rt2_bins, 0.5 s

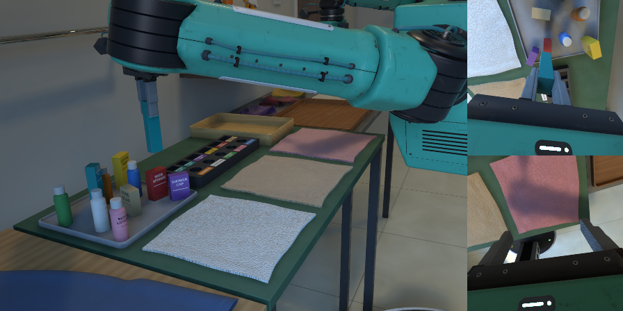R 431 -255 989, 0 0 -100, 0 -100 0, 110. L 613 295 966, 0 0 -100, 96 -28 -1, 21. Base. Camera -68 942 1173, 55 -77 -33, -82 -57 -6

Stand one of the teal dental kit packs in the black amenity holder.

0 128 128 128 128 128 128 0 158 67 124 129 126 187 214 128 128 128
